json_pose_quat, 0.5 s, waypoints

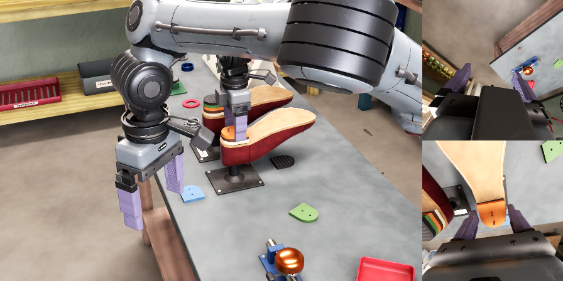R 558 -46 154, 1 0 -100, -76 64 0, 66. L 385 484 337, 0 0 -100, 0 -100 0, 94. Base. Camera -83 1016 866, 48 -71 -51, -84 -54 -4
{"right": {"position": [0.558, -0.046, 0.154], "rotation": [0.003, -0.422, 0.907, -0.001], "gripper": 0.066}, "left": {"position": [0.385, 0.484, 0.337], "rotation": [0.000, -1.000, 0.000, 0.000], "gripper": 0.094}, "base": [0.000, 0.000, 0.000]}

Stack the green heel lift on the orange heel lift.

{"right": {"position": [0.543, -0.042, 0.200], "rotation": [0.003, -0.470, 0.883, -0.001]}}
